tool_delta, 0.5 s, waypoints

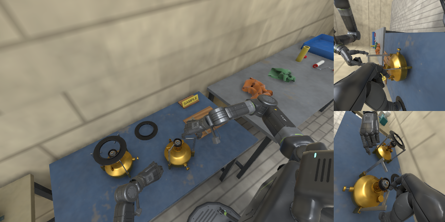R 92 723 460, -1 99 15, -100 -2 4, 41, tips 15 8 124, 15 84 126, 6 45 64, -10 42 56, -22 41 51. L -115 794 319, -15 71 68, -97 4 -26, 45, tips 15 -6 124, 15 -88 125, 6 -43 74, -10 -40 66, -21 -39 60. Base. Camera 939, -4 74 67, 100 5 0

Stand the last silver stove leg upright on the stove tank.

R466496464486504515504t500497500i500505500m500498510r500498506l500498505 L403480535463498466501t500500500i500500500m500500500r500500499l500500500 B500500500
